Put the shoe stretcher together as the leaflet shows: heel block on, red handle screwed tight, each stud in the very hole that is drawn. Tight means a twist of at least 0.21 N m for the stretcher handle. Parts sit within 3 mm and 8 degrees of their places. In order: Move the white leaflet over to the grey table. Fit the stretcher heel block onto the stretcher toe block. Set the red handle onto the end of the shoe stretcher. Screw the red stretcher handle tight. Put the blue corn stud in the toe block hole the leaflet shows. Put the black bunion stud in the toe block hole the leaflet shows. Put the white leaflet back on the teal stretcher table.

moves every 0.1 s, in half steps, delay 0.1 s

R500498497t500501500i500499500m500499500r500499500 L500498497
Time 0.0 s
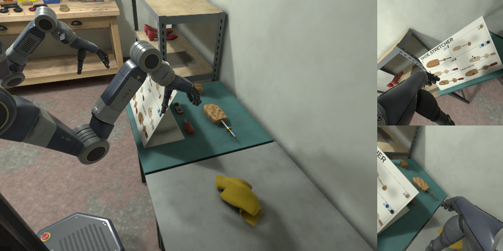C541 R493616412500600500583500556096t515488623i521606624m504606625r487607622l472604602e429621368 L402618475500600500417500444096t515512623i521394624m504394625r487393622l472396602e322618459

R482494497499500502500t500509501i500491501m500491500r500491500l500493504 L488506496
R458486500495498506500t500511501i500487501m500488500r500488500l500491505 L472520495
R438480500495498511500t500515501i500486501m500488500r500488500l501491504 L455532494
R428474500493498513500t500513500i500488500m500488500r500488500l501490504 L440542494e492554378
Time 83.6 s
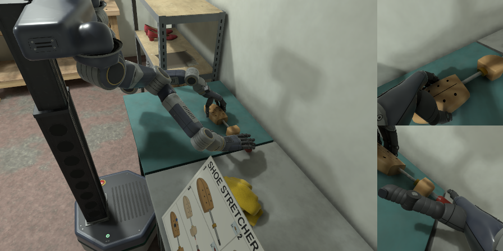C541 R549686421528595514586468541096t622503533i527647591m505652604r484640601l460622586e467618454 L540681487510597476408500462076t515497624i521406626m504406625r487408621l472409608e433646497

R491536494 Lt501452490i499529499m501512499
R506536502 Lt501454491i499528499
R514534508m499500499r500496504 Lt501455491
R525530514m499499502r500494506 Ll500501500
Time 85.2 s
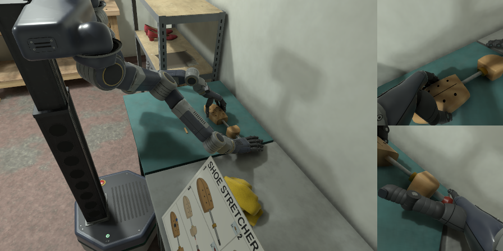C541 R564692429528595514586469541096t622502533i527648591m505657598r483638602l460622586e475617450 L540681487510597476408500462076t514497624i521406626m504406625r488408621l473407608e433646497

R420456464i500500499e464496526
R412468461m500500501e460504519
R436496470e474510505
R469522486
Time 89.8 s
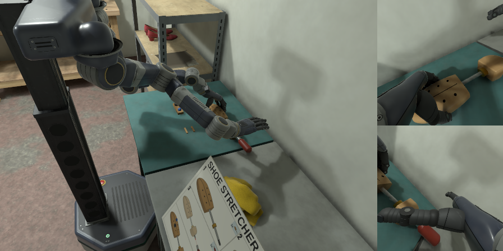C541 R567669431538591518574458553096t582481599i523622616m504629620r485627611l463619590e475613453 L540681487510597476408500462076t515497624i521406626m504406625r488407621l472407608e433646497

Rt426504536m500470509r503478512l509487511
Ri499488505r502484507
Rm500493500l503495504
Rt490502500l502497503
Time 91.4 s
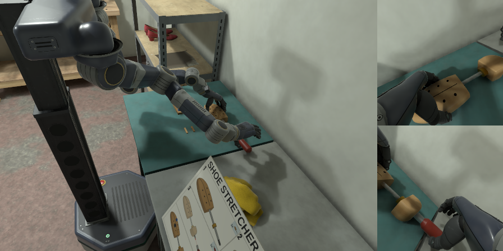C541 R567674431539590518574458553062t515508624i521581625m504588625r488588622l473585609e475616451 L540681487510597476408500462076t515497624i521406626m504406625r488408621l473408608e433646497

R498510499t500505500i500495500m500495500r500495500l499496500e506500496
R498510499t500505500i500495500m500495500r500495500l500496500e508498497 Ll499502501
R498508499t500505500i500495500m500495500r500495500l500496500
R498508499t500504500i500495500m500495500r500495500l500496500
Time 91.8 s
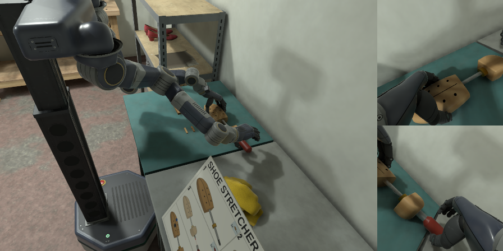C541 R567677431539590518574458553050t515513624i521575625m504582625r488582622l472580609e475616451 L540681487510597476408500462076t515497624i521406626m504406625r488408621l472408608e433646497

R498508499t500504500i500496500m500495500r500495500l500496500
R498506499t500504500i500496500m500495500r500495500l500496500
R498506499t500504500i500496500m500495500r500495500l500496500 Ll501501500
R498504499t500504500i500496500m500495500r500495500l500496500
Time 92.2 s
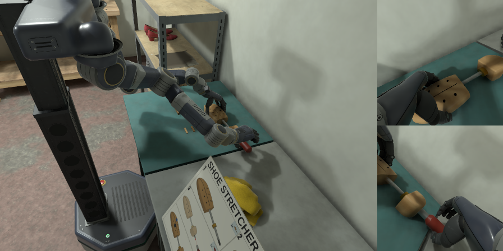C541 R567679431539590518574458553040t515518624i521570625m504576625r488576622l472575609e475617450 L540681487510597476408500462076t515497624i521406626m504406625r488408621l472409608e433646497

R498504499t500504500i500496500m500495500r500495500l500496500
R497504501t500504500i500496500m500495500r500495500l500495500
R496504500t500504500i500496500m500495500r500495500l500495500
Rt500504500i500496500m500495500r500495500l500495500
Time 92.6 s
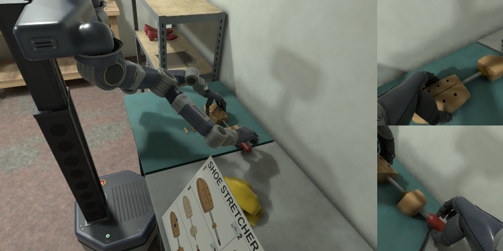C541 R567680431539590518574458553032t515522624i521566625m504570625r488570622l472569609e475617450 L540681487510597476408500462076t515497624i521406626m504406625r488408621l473409608e433646497

R498500499500498500500t500499500i500501500m500495500r500495500l500495500 Lr500505500l501499500
Rt500499500m500495500r500495500l500494500
Rm500495500r500495500l501494500
Ri500499500m500495500r500495500l501494500
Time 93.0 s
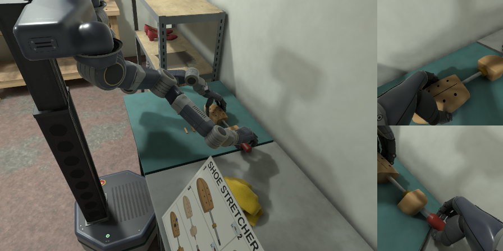C541 R567680431539590519573458553030t515521624i521567625m504565625r488564622l472563609e475618449 L540681487510597476408500462076t515497624i521406626m504406625r487408621l473407608e433646497

Ri500499500m500495500r500495500l500494500
Rt501510498i500496499m500498499r500498500l500501500
Rt502527492i499487496m500494497r500499500 Ll499502501
Rt504542484i499480493m500490495
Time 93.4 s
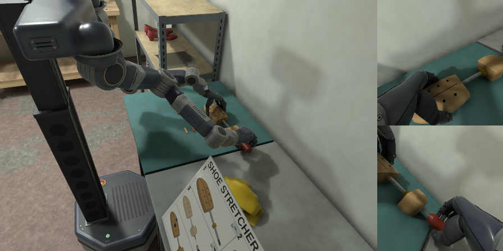C541 R567680431539590519573458553025t515524624i521566625m504564625r488561622l472561609e475618449 L540681487510597476408500462076t515497624i521406626m504406625r487408621l473408608e433646497

Rt505543481i499477491m500487494r501493497
Rt504536486i500479493m501487495l500499500
Rt503532488i500480493m501488495
R499498502499500504500t504538484i499477492m501486495
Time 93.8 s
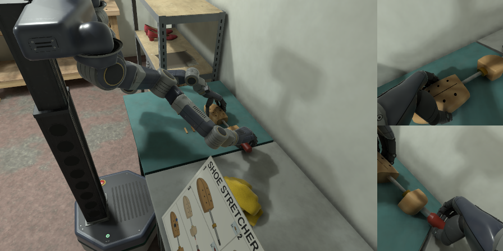C541 R567680431538591519573458553024t516525624i522565625m504563625r488560621l472561609e475618449 L540681487510597476408500462076t515497624i521406626m504406625r487408621l473408608e433646497

R501498503494500515500t503538484i498478492r500494498
R501498503489500523500t502531489i499482494m500489496r500496499
R503500503486500529500t503535486i500481493m500488495r500495498e524470505
R503500503485502533500t503539483i500478492m501487494
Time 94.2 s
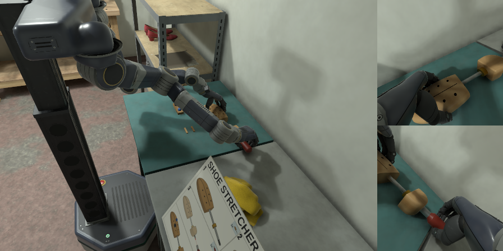C541 R567680431524596512579474556024t516525624i521565625m504563626r487560621l472561609e479613450 L540681487510597476408500462076t515497624i521406626m504406625r487408621l473408608e433646497

R503500503484500535500t504543480i499476491m501486494r501494498
R503502503483500532500
R503502503483500532500
R504502501484500535500
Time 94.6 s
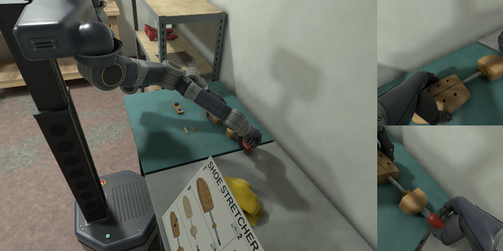C541 R568680432496600499582504558024t515524624i519564625m504562625r488559621l472561609e485608449 L540681487510597476407500462076t515497624i521406626m504406625r487408621l473408608e433646497

R504504501484500535500e537478476
R502504501483500532500
R502504501483500532500
R500502500488500525500t504545479i501478491m500488495r500496499
